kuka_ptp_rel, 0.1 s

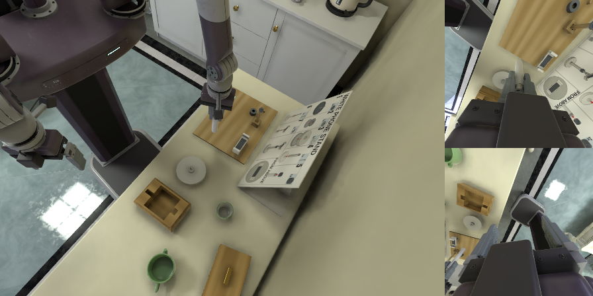R joints 6 9 28 131 0 12 39, 300 -213 1094, 1 0 -100, -71 -70 0, 94. L joints 4 34 32 98 -2 16 120, 418 219 998, 0 1 -100, 84 54 1, 19. Torso joints 887. Base. Camera 715 -154 1694, -25 38 -89, 72 69 9

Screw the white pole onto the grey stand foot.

L: PTP_REL {A1 -3.63, A2 0.55, A3 -0.16, A4 -0.71, A5 -0.42, A6 0.37, A7 7.12}
L: GRIP(0.0)
